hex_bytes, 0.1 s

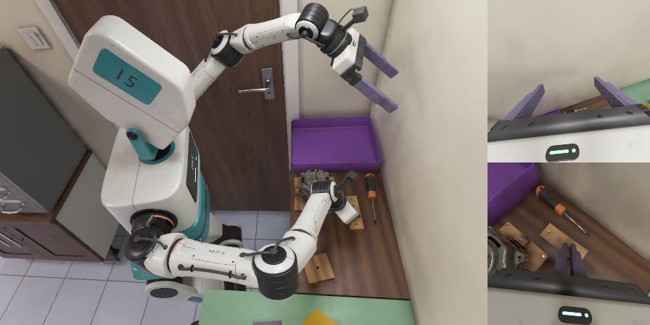R 227 931 531, 44 87 21, 44 0 -90, 8. L 292 503 629, 73 65 -23, -31 0 -95, 128. Base. Camera 970, -11 75 65, 99 15 0

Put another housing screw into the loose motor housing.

8208007AB800800800FFF800800800800800800000800800800
